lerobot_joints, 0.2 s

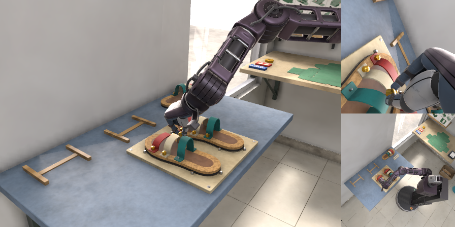R joints 98 -8 -129 64 79 -81 91, 576 4 110, -15 -35 -92, 92 -40 0, 2, tips 12 29 105, 13 49 106, 6 37 58, -8 34 52, -18 33 47. Torso joints 721. Base. Camera 521 714 513, 10 -89 -44, -99 -12 2
{"j1.pos": 98.4, "j2.pos": -8.0, "j3.pos": -128.5, "j4.pos": 63.5, "j5.pos": 78.6, "j6.pos": -81.0, "j7.pos": 91.1, "grip.pos": 2, "thumb_x.pos": 11.5, "thumb_y.pos": 28.9, "thumb_z.pos": 105.2, "index_x.pos": 13.1, "index_y.pos": 49.1, "index_z.pos": 106.2, "middle_x.pos": 5.7, "middle_y.pos": 37.0, "middle_z.pos": 57.6, "ring_x.pos": -8.0, "ring_y.pos": 34.1, "ring_z.pos": 51.9, "little_x.pos": -17.8, "little_y.pos": 33.1, "little_z.pos": 46.6, "t1.pos": 721.2, "forward.pos": 0.0, "left.pos": 0.0, "turn_left.pos": 0.0}

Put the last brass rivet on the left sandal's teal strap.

{"j1.pos": 91.4, "j2.pos": -12.7, "j3.pos": -129.1, "j4.pos": 53.2, "j5.pos": 76.1, "j6.pos": -79.8, "j7.pos": 89.5, "grip.pos": 0, "thumb_x.pos": 12.6, "thumb_y.pos": 36.9, "thumb_z.pos": 103.2, "index_x.pos": 14.3, "index_y.pos": 41.3, "index_z.pos": 103.9, "middle_x.pos": 5.6, "middle_y.pos": 36.9, "middle_z.pos": 58.3, "ring_x.pos": -8.1, "ring_y.pos": 34.2, "ring_z.pos": 51.8, "little_x.pos": -17.6, "little_y.pos": 33.0, "little_z.pos": 47.0, "t1.pos": 720.5, "forward.pos": 0.0, "left.pos": 0.1, "turn_left.pos": 0.0}
